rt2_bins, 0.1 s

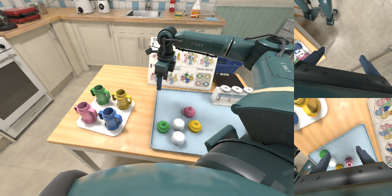R 456 -352 168, -1 0 -100, 55 -83 -1, 80. L 262 361 372, 0 0 -100, 0 100 0, 110. Base. Head -32 45. Camera 98 -43 527, 60 -37 -71, -53 -85 0

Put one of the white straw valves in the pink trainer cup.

0 117 109 129 128 128 123 70 128 128 128 128 128 128 0 128 128 128 128 128
